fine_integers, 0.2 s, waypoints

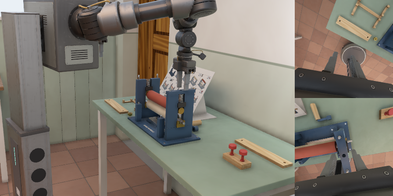R 469 -319 257, 0 0 -100, -16 -99 0, 43. L 417 332 319, 0 0 -100, 6 -100 0, 35. Base. Camera -504 -1303 582, 60 76 -27, 79 -61 3
46879,-31917,25690,-31267,2573,11,4255,41679,33167,31886,31404,865,7,3464,0,0,0

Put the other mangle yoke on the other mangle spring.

50438,-32802,28942,-31365,322,8,6766,41658,33186,31893,31402,866,7,3464,0,0,0
